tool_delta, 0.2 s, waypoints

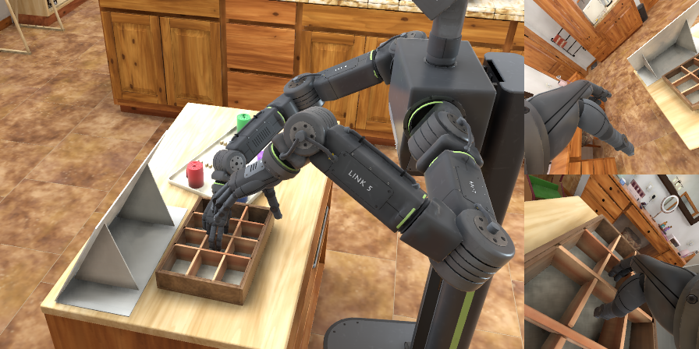R -95 1001 1138, -3 100 -2, -28 -3 -96, 58, tips 12 4 105, 20 75 106, 4 75 106, -8 34 55, -18 33 50. L -15 617 769, 0 100 0, 100 0 -9, 81, tips 13 10 103, 18 -89 104, 3 -90 105, -11 -90 102, -24 -88 86. Base. Camera 1809, 1 57 82, 100 -1 0

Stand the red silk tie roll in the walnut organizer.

R500500500500500500505t500497500i500502500m501503500r500500500l500500499 B500500500
